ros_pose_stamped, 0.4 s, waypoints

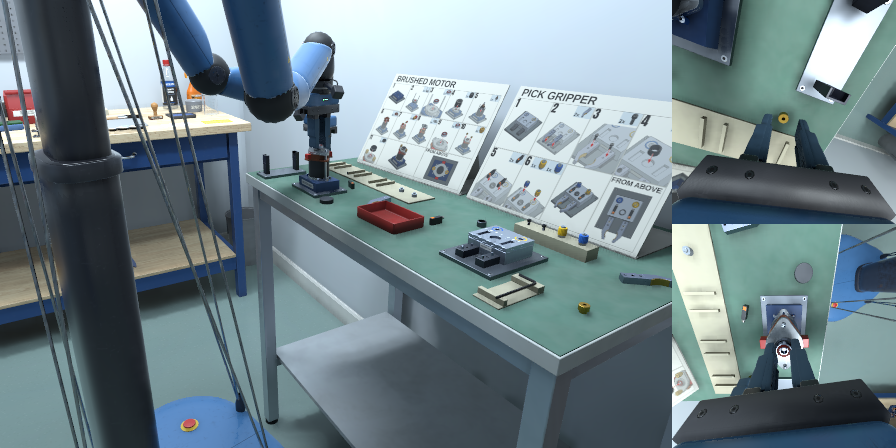R 455 32 124, 0 0 -100, -100 0 0, 21. L 572 166 44, 0 0 -100, 1 100 0, 34. Base. Camera -353 -926 380, 63 69 -36, 74 -67 1
right_pose: {position: {x: 0.4547, y: 0.0319, z: 0.1239}, orientation: {x: 0.707, y: -0.707, z: -0.001, w: 0.001}}
right_gripper: {position: 0.0208}
left_pose: {position: {x: 0.5725, y: 0.1660, z: 0.0437}, orientation: {x: 0.003, y: 1.000, z: 0.000, w: 0.002}}
left_gripper: {position: 0.0339}
base: {forward: 0.0000, left: 0.0000, turn_left: 0.000}

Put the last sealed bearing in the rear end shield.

right_pose: {position: {x: 0.4541, y: 0.0316, z: 0.1212}, orientation: {x: 0.707, y: -0.707, z: 0.000, w: 0.001}}
right_gripper: {position: 0.0120}
left_pose: {position: {x: 0.5726, y: 0.1662, z: 0.0445}, orientation: {x: 0.004, y: 1.000, z: 0.000, w: 0.002}}
